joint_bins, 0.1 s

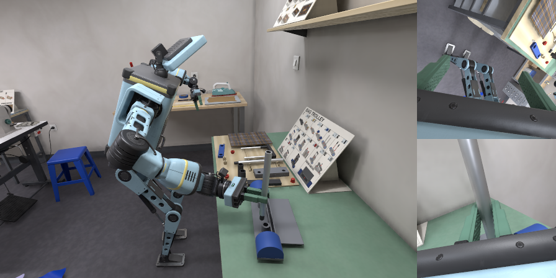R joints 82 89 -98 107 -44 -61 -43, 501 -612 936, 89 -45 3, -45 -89 0, 19. L joints 70 122 -70 117 -37 58 -4, 276 481 958, 20 -55 -81, 29 -76 58, 110. Torso joints 418. Base. Camera 333 -1171 1403, 0 91 -40, 100 -3 -7

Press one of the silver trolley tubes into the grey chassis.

127 126 128 123 124 127 132 0 128 128 128 128 128 128 128 255 128 128 128 128
